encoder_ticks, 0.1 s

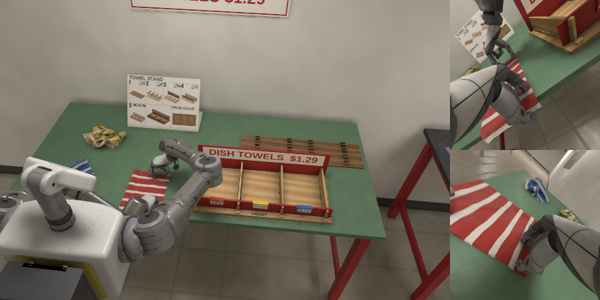R joints 69 33 -81 68 115 -46 -58, 695 -62 18, 0 2 -100, 1 100 2, 41, tips 14 21 134, 25 78 135, 6 78 135, -11 43 71. L joints 59 17 -98 114 16 -96 114, 466 -82 16, 3 0 -100, -100 3 -3, 52, tips 13 -17 134, 24 -85 135, 7 -85 135, -11 -43 70. Torso joints 764. Base. Camera -454 -491 1363, 71 7 -70, 11 -99 1
2833,2428,1125,2827,3353,1528,1384,41,14,21,134,25,78,135,6,78,135,-11,43,71,2714,2247,934,3341,2226,957,3342,52,13,-17,134,24,-85,135,7,-85,135,-11,-43,70,764,0,0,2048

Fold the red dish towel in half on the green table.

2830,2430,1125,2831,3354,1530,1385,42,13,19,135,26,78,135,6,78,135,-11,44,72,2712,2247,933,3340,2228,959,3341,51,13,-17,134,25,-84,135,7,-84,135,-11,-43,70,764,0,0,2048
